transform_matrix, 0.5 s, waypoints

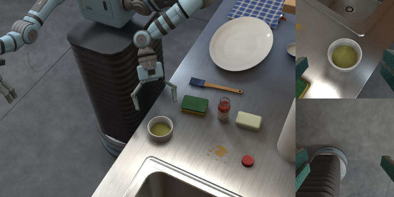R 552 -212 16, 0 0 -100, 0 -100 0, 120. L 391 441 109, 55 45 -71, 64 -77 1, 120. Camera 984 843 1027, -51 -38 -77, -49 87 -10
right matrix: 1.000 -0.001 -0.002 0.552 -0.001 -1.000 0.000 -0.212 -0.002 0.000 -1.000 0.016; gripper: 0.120
left matrix: 0.540 0.640 0.547 0.391 0.456 -0.769 0.449 0.441 0.708 0.007 -0.707 0.109; gripper: 0.120

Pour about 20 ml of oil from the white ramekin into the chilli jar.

right matrix: 1.000 0.000 -0.001 0.552 0.000 -1.000 0.000 -0.212 -0.001 0.000 -1.000 0.016
left matrix: 0.540 0.646 0.540 0.383 0.456 -0.763 0.457 0.435 0.707 -0.001 -0.707 0.126
